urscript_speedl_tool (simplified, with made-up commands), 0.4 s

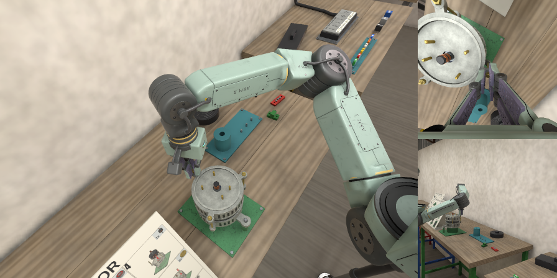R -92 518 300, 0 100 0, -97 0 23, 6. Base. Camera 700, -8 79 60, 100 10 0

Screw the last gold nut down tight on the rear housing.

speedl(in_tool([0.003, 0.000, 0.001, -0.01, 0.01, 2.20]), a=5)
rq_move(255)
set_base([0.000, 0.000, 0.000])
